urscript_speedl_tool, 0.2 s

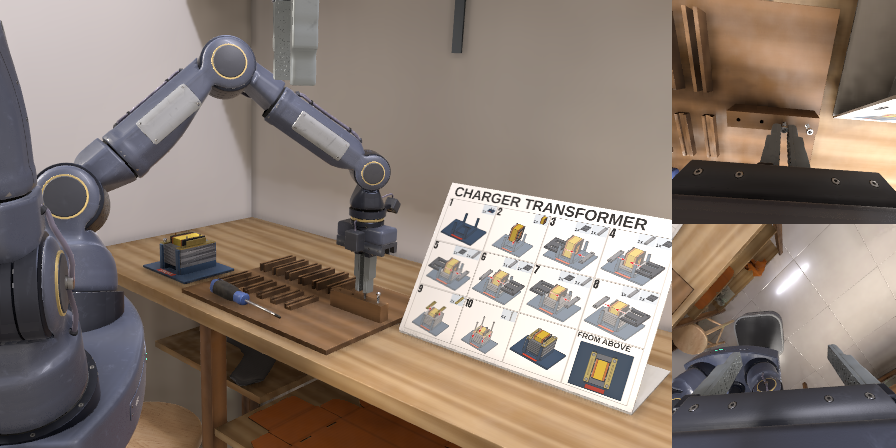R -39 12 614, 0 100 0, 20 0 -98, 110. L 67 422 1194, 0 100 0, 74 0 -67, 8. Base. Camera 493, 1 25 97, 100 -3 0

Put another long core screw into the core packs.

speedl(in_tool([0.002, -0.001, 0.000, 0.00, 0.00, 0.00]), a=5) # right
rq_move(0) # right
speedl(in_tool([-0.001, 0.002, -0.100, 0.00, 0.00, 0.00]), a=5) # left
rq_move(255) # left
set_base([0.000, 0.000, 0.00])
